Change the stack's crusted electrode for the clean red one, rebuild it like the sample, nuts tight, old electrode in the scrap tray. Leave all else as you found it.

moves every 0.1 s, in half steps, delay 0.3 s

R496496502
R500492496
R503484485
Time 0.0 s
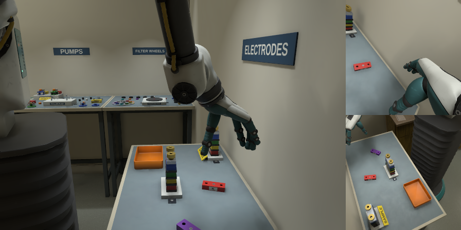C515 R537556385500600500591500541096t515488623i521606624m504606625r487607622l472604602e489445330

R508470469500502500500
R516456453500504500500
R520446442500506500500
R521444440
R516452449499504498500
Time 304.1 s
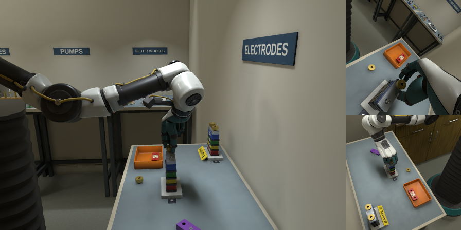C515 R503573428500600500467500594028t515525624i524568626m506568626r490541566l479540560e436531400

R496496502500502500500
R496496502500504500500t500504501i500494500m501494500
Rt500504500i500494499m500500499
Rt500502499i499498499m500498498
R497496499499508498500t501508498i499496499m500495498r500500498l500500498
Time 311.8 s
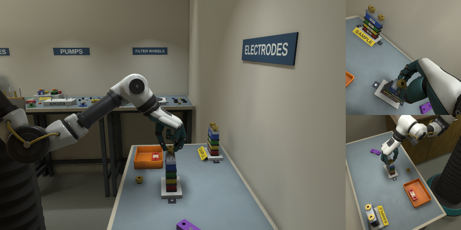C515 R503573428500600501600501493018t515530624i525562625m506564625r490541557l478541552e410559408

R496496497498608501500
R496494497498608501500
R496494497497600499500
R495494496499566498500t502516495m500494498r500501499
hold
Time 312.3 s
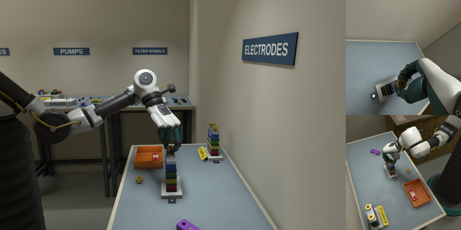C515 R503573428500600501560501420018t515530624i525562625m506563625r490542556l478542551e415551425

R494494497500504500500
hold
hold
R496496500
hold
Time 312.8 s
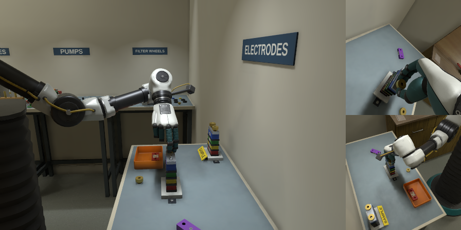C515 R503573428500600500516500401018t515529624i525562625m507563625r490543556l478542551e422542431

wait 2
Rt501510498i498495499m500497499
R496496497502490499500t500502500i500499500m500499500
R496496497502462499500t500498500i500502500m500502500
R496496497500432500500t500497500i500503500m500504500
R497496499500410500500t499497500i500504500m500505500
R498496501500400500500m500503500
R498498501500396500500i500503500r500499502l500499501
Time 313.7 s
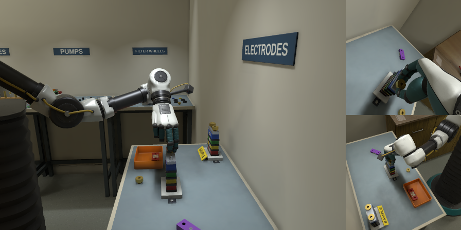C515 R502573428500600500532500405022t516527625i525564626m507564625r490543556l478542551e418547428

R498498501500394500500i499502500r500499504l500498504
R498496501500394500500r500498507l501497504
R498494501502396499500l501499505
R496494502502394499500r500500503
R496496502502394499500r500500502l500500503
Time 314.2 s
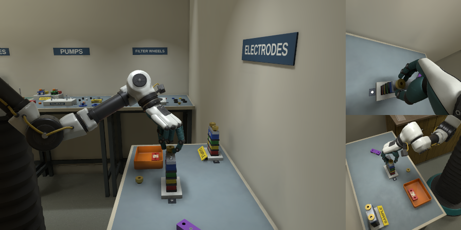C515 R503573428499600499594500466028t515525625i525568626m507568625r490542559l478540553e410558411

R496496502502394499500r500500502
R496496502500394500500r500500502l500500502
R498494501501396502500r500500502
R498494501501394502500
R498496501503394501500
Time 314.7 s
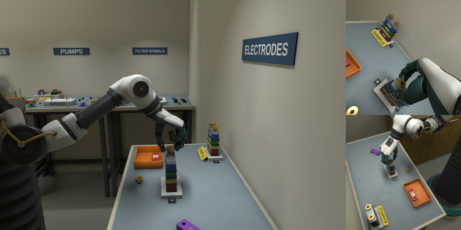C515 R502573428500600499583500556028t515525625i524568626m507568625r490541564l478539558e414553388

R498496501503396501500
R498494501501402502500
R498494501500408500500
R496494502500432500500
R494496501500466500500
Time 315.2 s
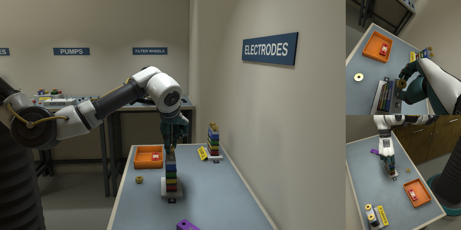C515 R503573428500600500506500600028t515525625i524568626m507568625r490541566l478539559e430539393

hold
hold
hold
R498496501t500507500i500493500m500495500
R499496503500502500500
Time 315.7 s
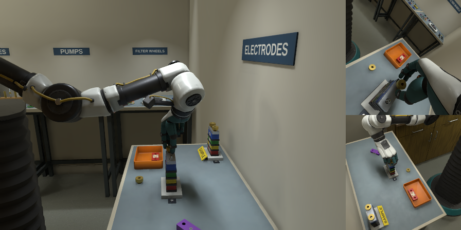C515 R503573428500600500467500594028t515525625i524568626m507568625r490541566l478539559e436531400

R496496502500504500500t500507500i499493500m499498500
Rt500503499i499497499m499498499
R497496499t500509497i499495498m499496498r500500499
R497496499499506498500t501514495i499493497m500493497r500500497l501500497
R498496501499530498500t501517495i499491497m500491497
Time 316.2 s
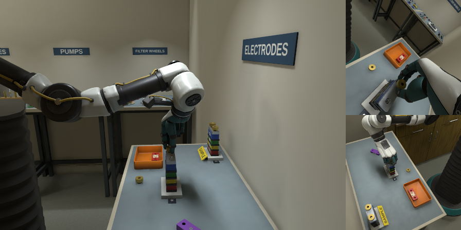C515 R503573428500600500468500595020t515529625i524563626m506566626r490541566l478539559e435532400

R498494501500556500500r500500497
R497494499502582499500r500500497l501500498
R497496499502598499500l501501498
R498496501499604498500r500500497l500500498
R498496501500606500500t501515495i497491497l500500498
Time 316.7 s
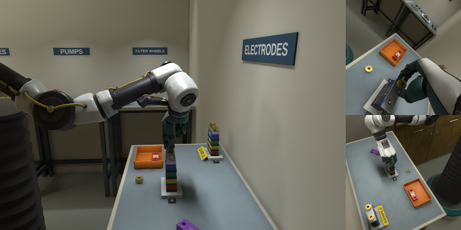C515 R503573428499600499495501600018t515531624i525563625m506565625r490540562l479539556e428540391

R498496501499608498500r500501497l500500498
R500496500499608498500
R500496500499608498500
R499496498500608500500r499501498l500501499
R499496498500608500500
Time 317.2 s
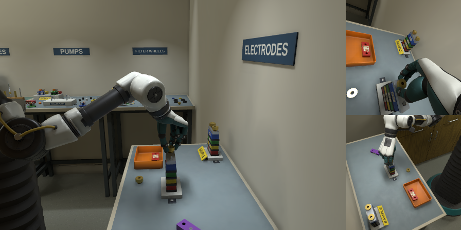C515 R502573428500600500577500564018t515531624i524563626m506565626r491541558l479540553e414554389

R498496496497608499500
R498496496497608499500t501511497i499493498m500495498r500501499l500501499
R498496496497606499500
R498496496498606501500
R496496497498608501500
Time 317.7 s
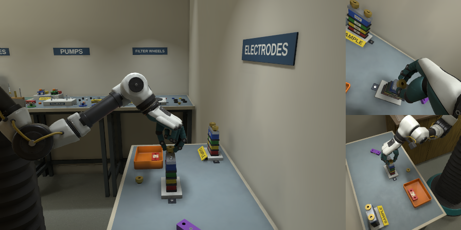C515 R503573428500600501597500474018t515530624i524563625m506564625r490542556l478541552e410558413

R496496497498608501500t501513496
R496496497497600499500t501515496i499493498m500495498
R495496496497564499500t501516495i499492498m500494498
R495494496500526500500t501517495
hold
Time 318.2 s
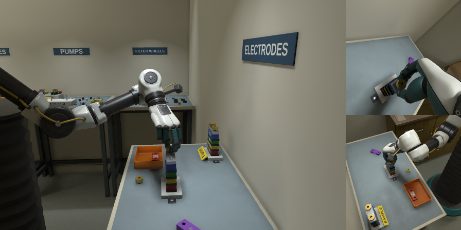C515 R503573428500600500536501407018t515530624i524562625m507564625r490543556l478542551e421545430

R495496496500500500500
hold
hold
R496496500
hold
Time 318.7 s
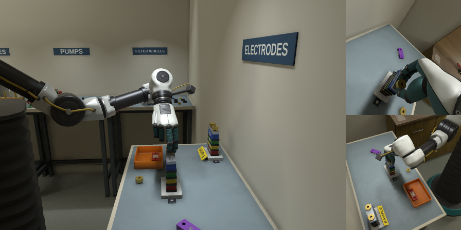C515 R503573428500600500516500401018t515529625i525562625m507563625r490543556l478542551e423542431

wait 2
R496496497t501511497i498495498m499497498
R496496497502490499500t500502500i500499500m500499500
R496496497502462499500t500498500i500502500m500502500
R496496497500432500500t500496500i500504500m501504500
R496498497500410500500t499496500i500505500m500505500
R497498499500398500500m500503500
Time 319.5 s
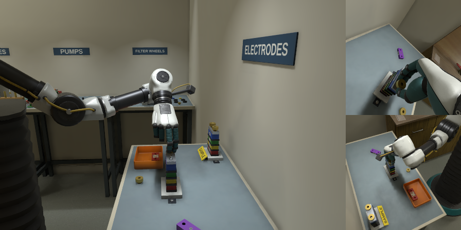C515 R503573428500600500521500402020t516528625i525563626m506564625r490543556l478542551e421544430

R498496501500394500500t500499500i500503500r500499502l500499502
R499496503501394497500i499501500r500499504l500499503
R499496503501394497500t500501499r500497505l501498506
R496496502500394500500r500499506l500499504
R496494502500394500500l500500503
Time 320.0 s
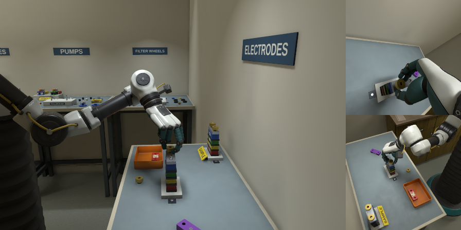C515 R503573428499600500586500449029t515524625i525568626m507568625r490542557l478541552e410557416

R496496502502394499500r500501503l500500502
R496496502503394501500r500500502
R496496502501394502500r500500502
R498494501501396502500l501500501
R498496501503396501500r500500501
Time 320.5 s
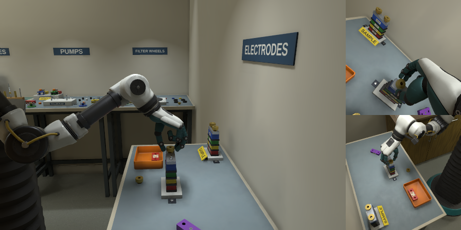C515 R503574428500600499592500540028t515525624i524568626m507568625r490541564l478540558e413555391

R498496501503396501500
R498494501503396501500l500499501
R498494501500400500500
R498496501500406500500
R496494502500432500500
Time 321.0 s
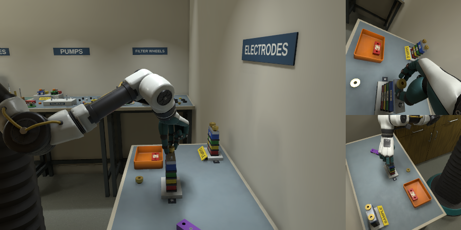C515 R503574428500600499524501597028t515525624i524568626m507568625r490540566l479540559e426542389

R495494503500468500500
hold
R494496497
hold
hold
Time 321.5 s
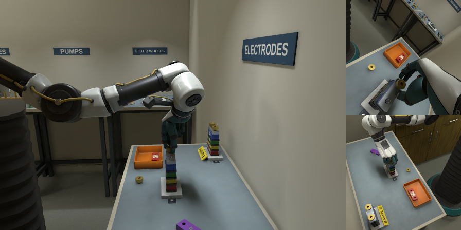C515 R503573428500600500467500594028t515525624i524568626m507568625r490540566l479539560e436531401

hold
hold
R497496504
hold
hold
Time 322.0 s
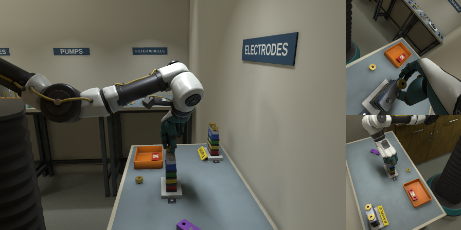C515 R503573428500600500467500594028t515525624i524568626m507568625r490540566l479539560e436531400

Ri500497499m500499500
Rt500504500i500494499m500495500
Ri500494500
R496496500500502500500m500495500
Rt500499500i499500500m499499500
R497496499500504500500t500505499i499498499m499497499r500500499l500500499
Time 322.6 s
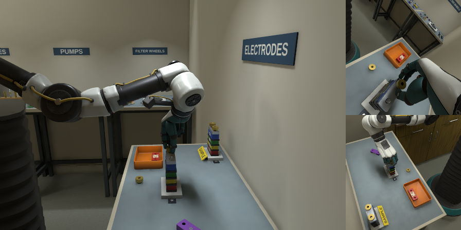C515 R503573428500600500467500595023t515527624i524565625m507566625r490540566l479539560e436531401

R497498499500508500500t501512497i499495498m499495498r500500497l501500497
R497498499499530498500t501515496i499493498m500493497
R497496499499554498500m500493497r500500497l501501497
R496496500502580499500i499492498m500492497r500500497l501501497
R497496499502598499500
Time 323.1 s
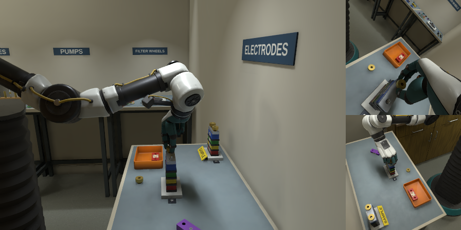C515 R503573428500600500472500596019t515529624i524563625m506564625r490540564l479539558e434534398

R496496500500606500500r500500497l500500498
R496496502500608500500l500500498
R498496501500608500500r500501497l500500498
R498496501499608498500
R498496501499606498500
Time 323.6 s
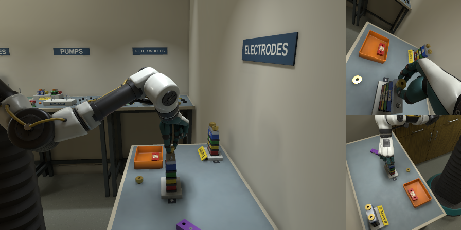C515 R503573428499600499547501588018t514530624i524563625m506564625r490540560l479540554e419549385

R498496501499608498500t502513496r499501498l500501499
R497498499499608498500
R497498499497608499500
R497496499498608501500
R497496499498608501500r500502499l500501499
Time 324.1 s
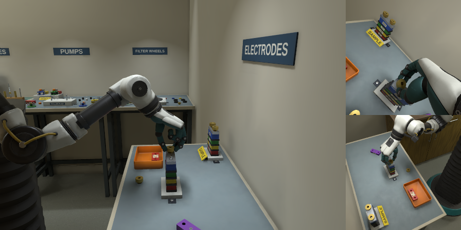C515 R503573428500600501599500512018t515530624i524563625m506563625r490542557l479540552e410559403

R497498499498608501500
R497498499498606501500
R497496499499606498500
R496496497499600498500
R496496497500566500500
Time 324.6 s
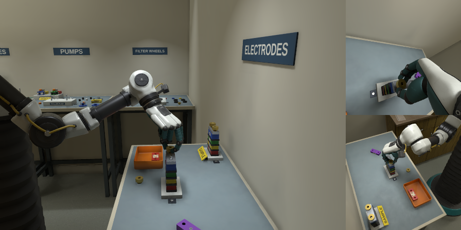C515 R503574428500600500567501426018t515530624i524563625m506563625r490543556l478542551e415551425

R496496497498526501500
hold
hold
R496496500500500500500
hold
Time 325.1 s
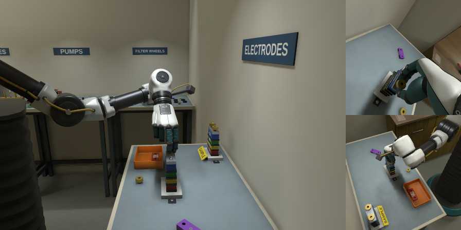C515 R503573428500600499516499401018t515529624i524562625m506562625r490543555l478542550e423542431

hold
Rt502515496m500495498
Rt502513497i498494498m500496498
R497496499500496500500t501505499i499497499m500498499
R497496499502492499500t500499500i500501500m500501500
R497498499502468499500t500497500i500503500m500503500
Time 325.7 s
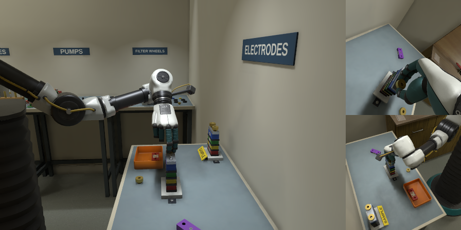C515 R503573428500600499516499401018t515529624i524562625m506562625r490543555l478542550e423542431

R497498499502438499500t499497500i500503500m500503500
R497498499500412500500
R498496501499398498500
R496496502499392498500t500501500i500502500m500502500r500498504l500498504
R496496502500390500500t500501500i500502500m500502500l500499503
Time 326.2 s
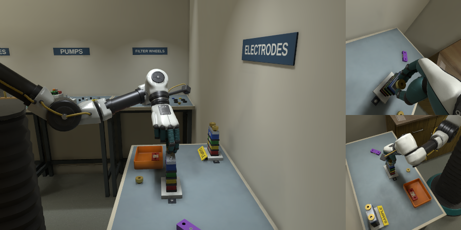C515 R503574428500600500544501410025t516525624i524565625m506565625r490543555l478542550e416550426

R498496501500390500500i500502500m500502500r500498507l501498506
R498496501500390500500t500499500r500499504l501499503
R496496502500390500500t500499500l500500502
R496496502502390499500r500500502l500500502
R496496502502390499500r500500502l501499502
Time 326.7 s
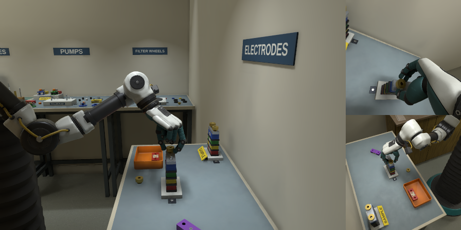C515 R503574428500600500597500475027t515526624i524568625m506568625r490541560l478540554e410558411

R498496501501390502500r500500502l501499503
R498494501501390502500r500500502
R500494500503390501500
R498496501503392501500
R498494501501396502500
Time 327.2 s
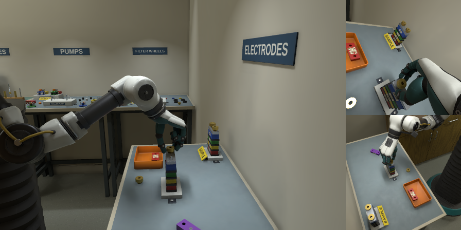C515 R502574428500600498574501567028t515525624i524568625m506568625r490541564l479539558e415553388

R496494502501406502500
R498494501500418500500
R498496501500428500500
R496494500500444500500
R494494501500470500500
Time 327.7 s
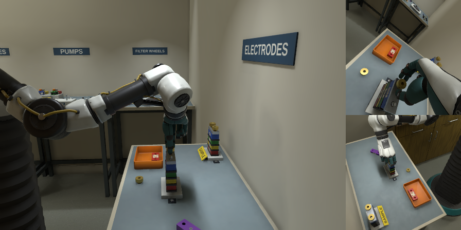C515 R503574428500600500485500599028t515525624i524568625m506568625r490541566l479539560e433534398

hold
hold
hold
hold
hold
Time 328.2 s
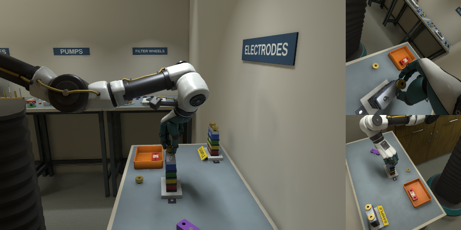C515 R503574428500600500454500589028t515525624i524568625m506568625r490541566l479539560e439526405

Rt500504500i500495500m500496500
hold
R494496501499502498500t500504500i500495500m500496500
Rt500504500m500495500
R496496500500502500500t500499500i499500500m500498500
Rt501511497i499494498m500495498r500500499l500501499
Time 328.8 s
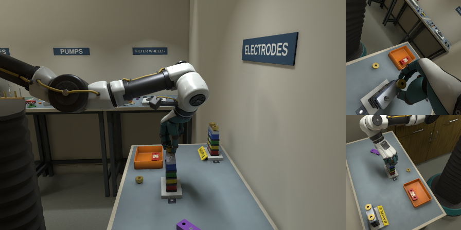C515 R503574428500600500454500589022t515528624i524564625m506565625r490541566l479539560e438527405

R496496500500502500500t502523492i498489496m499490495r500500497l501500498
R496496500500504500500t504532487i498484494m499486493l501500497
R496496500500516500500t504530488r500500497l501500497
R496496502500530500500t504530488m500485494r500500497
R496496500499538498500i497485495r500500497l500500498
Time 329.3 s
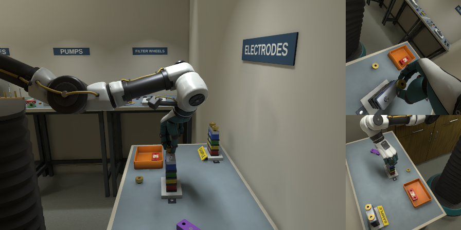C515 R503574428500600500456500590018t515530624i524562625m506563625r490541564l479539558e438527404

R496496500502540499500r500500497l500500498
R496496500502538499500
R496496502500540500500m499485493r500501497l500501498
R496496502500538500500
R496496502500538500500
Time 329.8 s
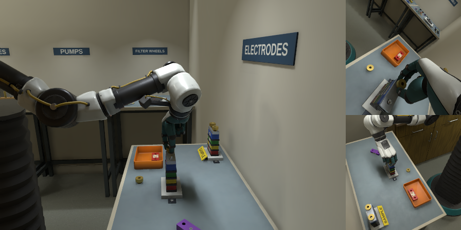C515 R503574428500600500483500598017t514531624i524562625m506563625r490541560l479539554e432537395

R496496502500538500500r500501498l500501498
R498496501500540500500
R498496501500540500500
R496494502499538498500
R496496502499538498500
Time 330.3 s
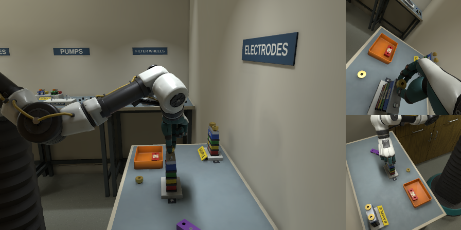C515 R503574428500600500517500599017t514531624i524562625m505563625r490542557l478541552e425543388

R498496501502538499500
R497494499502538499500
R497494499500538500500t507530488r499501500l500501500
R500496500498530501500
R500496500499520498500t511529488m500483492
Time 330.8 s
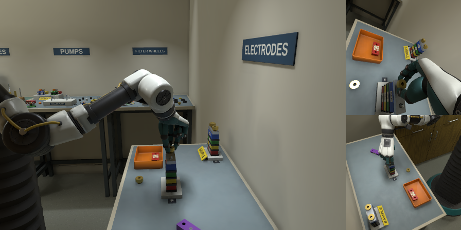C515 R502574428500600501549500587017t512531624i524561625m505563625r490542556l478541551e419548385

R500496500499514498500
R500496500500512500500
R501496497498514501500
R499496498499514498500
R499496498499514498500
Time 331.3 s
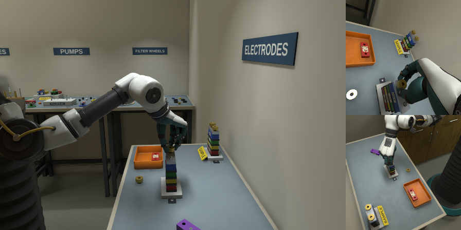C515 R502574428500600500566500575016t514531624i524560625m506564625r490543556l478542551e416551385

R501496497500514500500
R501496497498514501500
R501496497498514501500
R499496498497514499500
R499496498499512498500t509530488
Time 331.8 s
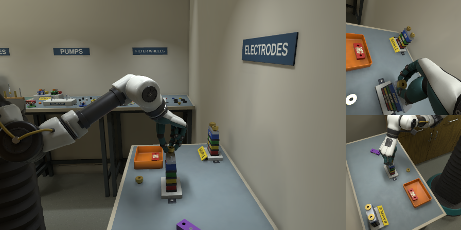C515 R502574428500600501575499567016t513531624i525560625m506564625r490543556l478542551e415553387

R499496498500512500500
R499496498498514501500
R498496501500498500500t511530487
hold
hold
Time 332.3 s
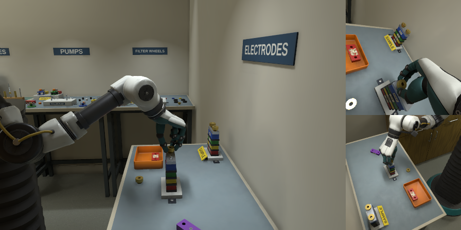C515 R502574428500600501581499558016t513531624i525560625m507564625r490543556l478542551e413554388

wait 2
Rt508522492i497490496m499488494
Rt502507499i499497499m500496499
Rt500499500i500501500m500501500
Rt500497500i500503500m500503500
Rt501495500i500506500m500505500
Rt502490500i500512500m500510500r500500503l500500503
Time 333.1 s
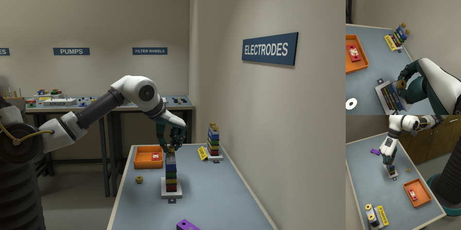C515 R502574428500600501580499560018t513530624i524561625m506564625r490543556l478542551e414554388

Rt502492500i500510500m500507500r500499504l501498505
Rt501496500i499506500r500498507l501497504
Ri499501500l501498504
Rm500499500r500500503l500500503
R496494500t501500500r500500502l500500503
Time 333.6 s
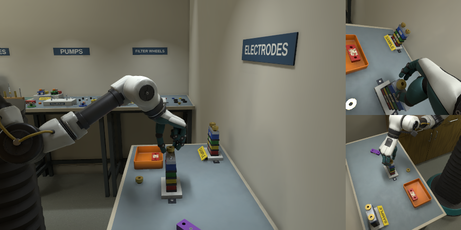C515 R502574428500600501580499560039t514520624i524573625m506574625r490542559l478540555e414554388

R494480501r500500502
R492464502499504498500
R484454504499510498500r500499501l501500501
R470460507500520500500r500499501
R453484509500532500500
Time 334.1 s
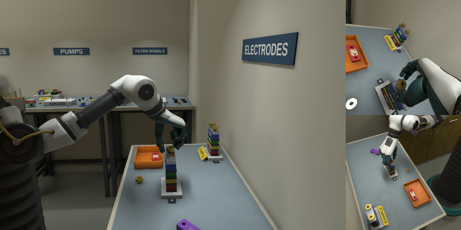C515 R502572428500600501580499560038t515520624i524574625m506573625r490541565l478539559e414553387

R438506512498542501500
R426524514498550501500
R423534513500554500500
R427552511500552500500
R438566510498544501500
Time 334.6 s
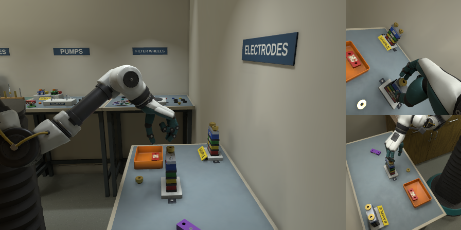C515 R492567430501600500593499537038t515520624i524574625m506573625r490540566l479539560e405561394

R456580507498532501500
R475584504498518501500
R488570502498508501500
R494546501
R498522501
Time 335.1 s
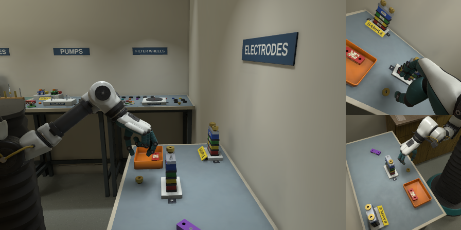C515 R477584432501600500600499500038t515520624i524574625m506573625r490540566l479539560e384570406

hold
hold
R498498501
R499510503
R499524503501500502500
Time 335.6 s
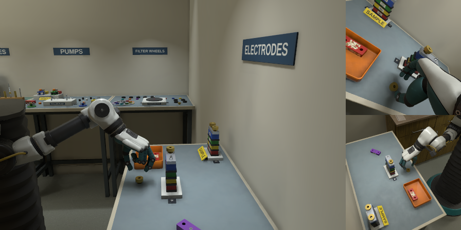C515 R476592432500600499600500498038t515520624i524574625m506573625r490540566l479539560e381570406

R499536503
R500540500
R498534501502500499500
R499522503
hold
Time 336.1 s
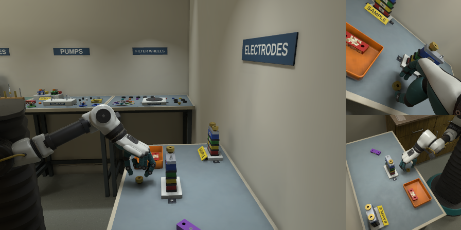C515 R476600432499600500600501498038t515520624i524574625m506573625r490540566l479539560e379571405

hold
R498498501
hold
hold
R498496501
hold
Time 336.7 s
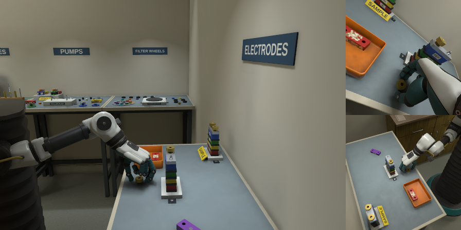C515 R476603432500600501600500498038t515520624i524574625m506573625r490540566l479539560e379571405

R500496500
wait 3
Rt500504500i500496500m500495500
hold
Rt500504500i500496500m500495500
Rt500504500i500496500m500495500
Ri500496500m500495500
